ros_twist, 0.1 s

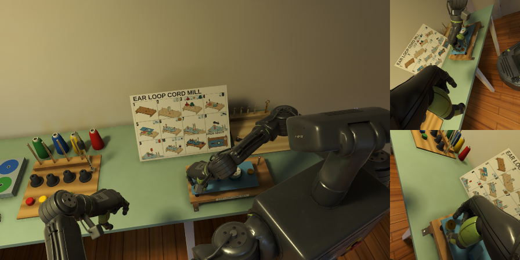R 388 134 867, 0 0 -100, 94 35 0, 18, tips 14 24 124, 15 70 125, 6 44 74, -10 40 65, -21 39 59. L 332 432 996, -1 -1 -100, -40 92 0, 25, tips 15 -19 125, 15 -74 125, 7 -44 74, -10 -41 66, -21 -39 60. Base. Camera -144 405 1770, 63 -32 -71, -48 -88 -3

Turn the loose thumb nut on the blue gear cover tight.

right_twist: {linear: {x: -0.003, y: 0.005, z: -0.001}, angular: {x: -0.06, y: 0.00, z: 1.83}}
right_gripper: {position: 0.018}
right_thumb: {thumb_x: 0.000, thumb_y: 0.000, thumb_z: 0.000}
right_index: {index_x: 0.000, index_y: 0.000, index_z: 0.000}
right_middle: {middle_x: 0.000, middle_y: 0.000, middle_z: 0.000}
right_ring: {ring_x: 0.000, ring_y: 0.000, ring_z: 0.000}
right_little: {little_x: 0.000, little_y: 0.000, little_z: 0.000}
left_twist: {linear: {x: 0.001, y: -0.003, z: 0.001}, angular: {x: 0.00, y: 0.00, z: 0.00}}
left_gripper: {position: 0.025}
left_thumb: {thumb_x: 0.000, thumb_y: 0.000, thumb_z: 0.000}
left_index: {index_x: 0.000, index_y: 0.000, index_z: 0.000}
left_middle: {middle_x: 0.000, middle_y: 0.000, middle_z: 0.000}
left_ring: {ring_x: 0.000, ring_y: 0.000, ring_z: 0.000}
left_little: {little_x: 0.000, little_y: 0.000, little_z: 0.000}
cmd_vel: {linear: {x: 0.000, y: 0.000}, angular: {z: 0.00}}
